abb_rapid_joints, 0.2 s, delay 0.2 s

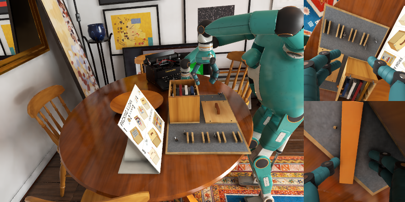R joints 69 47 -74 79 76 -73 -4, 509 -213 30, 0 0 -100, 63 78 0, 54, tips 0 -36 146, 12 34 147, -12 35 147. L joints 120 81 -103 105 -67 82 58, 440 293 337, 1 0 -100, 97 25 1, 49, tips 0 34 146, 12 -33 146, -12 -33 146. Torso joints 480. Base. Camera 567 1274 736, 12 -89 -44, -99 -8 -9
T_ROB_R: MoveAbsJ [68.5,47.2,-73.5,79.0,76.2,-72.8,-4.4], vmax, fine, tool0;
T_ROB_R: g_MoveTo 53.8;
T_ROB_R: Set_thumb [0.0,-36.2,145.7];
T_ROB_R: Set_index [11.5,34.5,146.8];
T_ROB_R: Set_middle [-11.5,34.9,146.8];
T_ROB_L: MoveAbsJ [119.6,80.6,-102.9,105.0,-67.4,81.6,57.6], vmax, fine, tool0;
T_ROB_L: g_MoveTo 49.4;
T_ROB_L: Set_thumb [0.0,33.8,145.7];
T_ROB_L: Set_index [11.5,-32.7,146.4];
T_ROB_L: Set_middle [-11.5,-32.7,146.2];
Set_torso [479.8];
Set_base [0.0,0.0,0.0];

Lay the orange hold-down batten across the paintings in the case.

T_ROB_R: MoveAbsJ [68.5,46.9,-73.5,79.5,76.0,-73.0,-3.6], vmax, fine, tool0;
T_ROB_R: g_MoveTo 54.2;
T_ROB_R: Set_thumb [0.0,-36.3,145.9];
T_ROB_R: Set_index [11.5,34.9,146.9];
T_ROB_R: Set_middle [-11.5,34.8,147.0];
T_ROB_L: g_MoveTo 49.9;
T_ROB_L: Set_thumb [0.0,34.1,145.7];
T_ROB_L: Set_index [11.5,-32.6,146.3];
T_ROB_L: Set_middle [-11.5,-32.5,146.1];
Set_base [0.2,0.0,0.0];
